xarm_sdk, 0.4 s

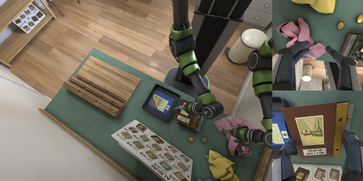R 421 28 67, -1 1 -100, 8 100 1, 126, tips 0 -74 145, 12 73 146, -12 73 146. L 480 262 115, 0 -1 -100, -8 -100 1, 42, tips 0 30 146, 12 -30 147, -12 -29 147. Base. Camera 677 -95 1011, -29 -23 -93, -36 92 -12
right.set_servo_cartesian([421.1, 28.4, 66.8, 179.4, -0.6, 175.7])
right.set_gripper_position(850)
right.move_thumb(0.0, -73.6, 144.9)
right.move_index(11.5, 73.5, 146.1)
right.move_middle(-11.5, 73.5, 145.9)
left.set_servo_cartesian([479.7, 262.0, 115.4, 179.7, -0.1, -4.6])
left.set_gripper_position(285)
left.move_thumb(0.0, 30.0, 145.7)
left.move_index(11.5, -29.6, 146.7)
left.move_middle(-11.5, -29.2, 146.6)
base.move(0.0, 0.0, 0.0)

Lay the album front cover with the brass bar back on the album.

right.set_servo_cartesian([423.0, 49.3, 63.9, 179.3, -0.7, 175.4])
right.set_gripper_position(778)
right.move_thumb(0.0, -63.1, 148.3)
right.move_index(11.5, 66.1, 148.6)
right.move_middle(-11.5, 66.0, 148.5)
left.set_servo_cartesian([479.8, 262.4, 115.3, 179.7, -0.1, -4.6])
left.move_thumb(0.0, 30.1, 145.7)
left.move_index(11.5, -28.8, 146.7)
left.move_middle(-11.5, -28.4, 146.5)
base.move(-0.1, -0.1, 0.0)
